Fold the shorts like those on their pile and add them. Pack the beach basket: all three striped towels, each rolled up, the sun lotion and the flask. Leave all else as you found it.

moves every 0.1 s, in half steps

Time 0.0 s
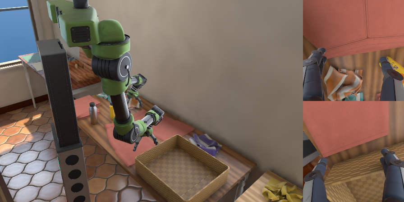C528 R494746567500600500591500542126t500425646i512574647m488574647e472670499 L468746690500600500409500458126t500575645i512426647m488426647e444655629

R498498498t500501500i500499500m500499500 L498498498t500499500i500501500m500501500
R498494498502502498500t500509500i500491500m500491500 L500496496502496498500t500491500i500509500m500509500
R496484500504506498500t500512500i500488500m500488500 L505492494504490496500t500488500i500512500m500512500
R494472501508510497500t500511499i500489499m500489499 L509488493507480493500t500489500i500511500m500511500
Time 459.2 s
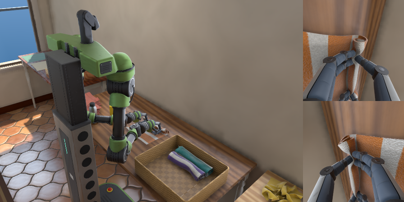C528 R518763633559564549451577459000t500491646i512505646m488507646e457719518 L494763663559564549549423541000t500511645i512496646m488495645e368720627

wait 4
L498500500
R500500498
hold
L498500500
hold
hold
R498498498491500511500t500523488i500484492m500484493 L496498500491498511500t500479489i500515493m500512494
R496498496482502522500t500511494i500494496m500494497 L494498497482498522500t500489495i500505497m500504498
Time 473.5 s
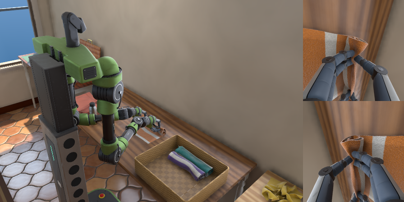C528 R516758632551574543443567452000t500490645i512504647m488504646e445723519 L491758661551575543557433548000t500509645i512494646m488495646e368723610

R469520473516500480500 L469520475516502480500
R472524475512500485500 L472524477511500487500
R478522480509502489500 L478522482509500491500
R485516486 L485516488
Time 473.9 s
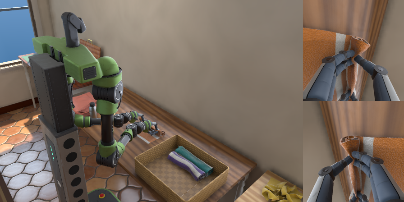C528 R511761628558566548450575457000t500490645i512504647m488504646e444722513 L486761658558566548551425542000t500509645i512494646m488495646e362722609

L491508493504500496500
R496502498
hold
hold
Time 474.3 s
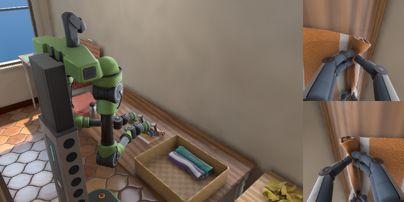C528 R510762627559565549450576459000t500490645i512504647m488504646e444722512 L485762657559564549549423541000t500509645i512494646m488495646e361722609

hold
R496500496 L496500498
R493500493 L492500495
R491500491 L491500493
R491500491 L489500491
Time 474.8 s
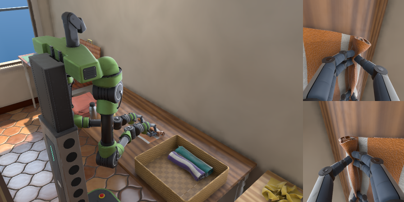C528 R510762626559565549450576459000t500490645i512504647m488504646e444722511 L485762656559564549550423541000t500509645i512494646m488495646e360721609

hold
hold
R498498498
R498498498
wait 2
R498498496493500509500t500521489i500484491m500485492 L496498500491500509500t500479488i500515492m500516492
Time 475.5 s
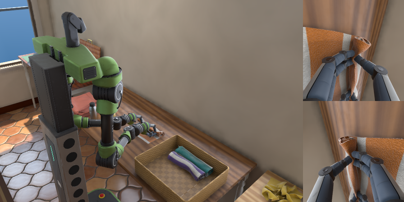C528 R509762626559565549450576459000t500490645i512504647m488504646e444721510 L484762656559564549550423541000t500509645i512494646m488495646e359721610

R497498494484500518500t500511495i500494496m500495496 L494498497484498518500t500490494i500506496m500506496
R495498493477500528500t500499499i500506499m500507499 L492496495477498526500t500502499i500495500m500494500
R493498493475500530500t500494501i500510500m500510501 L493498493475500530500t500506501i500491501m500490501
R493498493475500531500t500493502i500509500m500510501 L493498493473500531500t500507501i500491501m500490501
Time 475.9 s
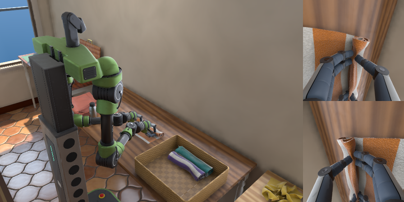C528 R508763625550576541442565452005t500488644i512510646m488511646e444722512 L483763655550575543557434549005t500512645i512490646m488489646e360721609

R490496495475498530500t500494501i500507500m500507500 L493498493475502530500t500506501i500493501m500493501
R492496497482498522500t500498500i500502500m500503500 L495498493482502522500t500503500i500498500m500498500
Rm500499500 L497498494t500500501
Rt500501500m500499500 Lt500499500i500501500m500501500
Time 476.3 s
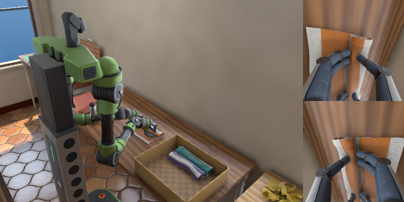C528 R507763624539586533434551445016t500483645i512516646m488516647e444722515 L482763654539586533566449555016t500517646i512484646m488484647e364722609

Rt500505498i500497499m500497499 Lt500497499i500502499m500503499
Rt500508497i500495498m500495498 Lt500494498i500505499m500505499
Rt500508497i500495498m500495498 Lt500494498m500505499
Rt500504499i500497499m500497499 Lt500497499m500503499
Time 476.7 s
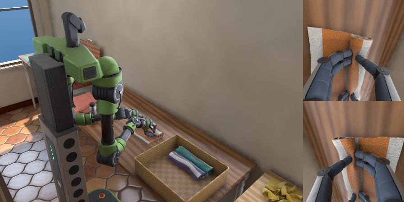C528 R507763624539586532434550444007t500489643i512512645m488513645e444722515 L482763654539586533566449555009t500513645i512487646m488487646e364722609

Rt500501500i500499500m500499500 Li500501500m500501500
Rt500498501i500500501m500501501
R498498498500500502500t500498501i500501501 L498498498498500502500t500501501i500499501m500499501
R496498496495500506500t500494502i500505501m500504501 L496498498495500506500t500505501i500495501m500496501
R493498493491500511500t500489502i500509501m500509501 L492498495491500511500t500510502i500491501m500491501
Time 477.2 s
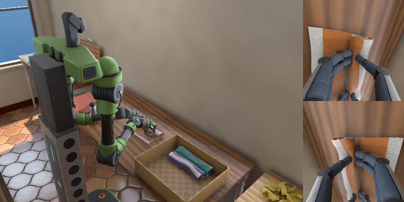C528 R507763624538587532433549444007t500488644i512512646m488513646e444722515 L482763654538587532567451556008t500513645i512488646m488488646e364722609

R491498493489500513500t500488502i500510501m500510501 L491498493488500515500t500511501i500490500m500490500
R491498493488500515500t500491501 L491496491486500515500i500492500m500492500
R491498493486500515500i500504500 L491496491486500515500
R491498493488500515500 L491498491489500513500t500502500
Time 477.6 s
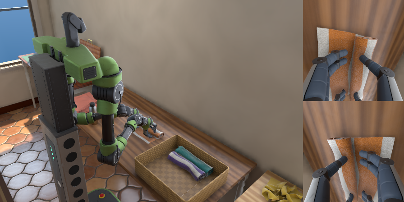C528 R505763622530592525429539441029t500476646i512522647m488522647e445722517 L480763652530592525571461559029t500523646i512477647m488478647e366722610

L493498493493500509500
hold
hold
hold
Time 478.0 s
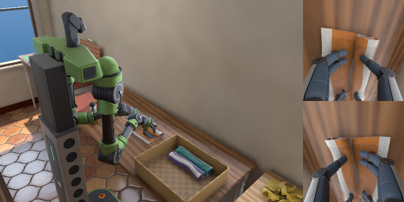C528 R505763622527594523428535440030t500476646i512523646m488523647e445723519 L479763652527594523572465560030t500524646i512477647m488477647e368723610

R498488500496500504500t500498500i500502500m500502500 L498488500498500504500t500502500i500498500m500498500
R498478502493500507500i500503500m500503500 L496478502493500507500m500497500
R500464504489500513500 L496464504489500513500t500502500i500498500
R501458506484500518500 L498458504484500518500m500499500
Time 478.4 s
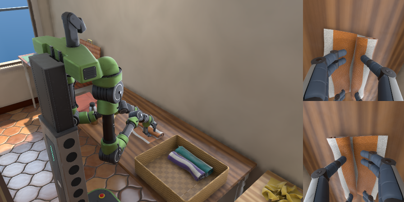C528 R504759622522596519427529439034t500474646i512525647m488525647e446723521 L479759652523595519573470562034t500526646i512475647m488475647e369723610

R505460509482500520500 L502462504482500522500
R511468513482500522500 L509470507482500522500
R522480520482500522500 L520480518482500522500
R533484528482500522500 L533484528482500522500
